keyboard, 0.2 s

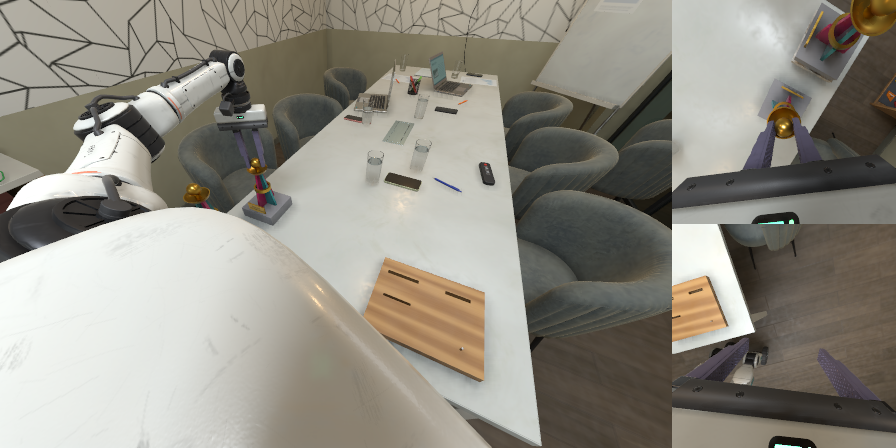R 524 254 -74, 0 100 0, 66 0 -75, 128. L -258 390 636, 0 100 0, -98 0 -18, 32. Base. Head 48 47. Camera 597, 0 73 68, 100 0 0

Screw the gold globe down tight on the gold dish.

L> w1 e10 x6
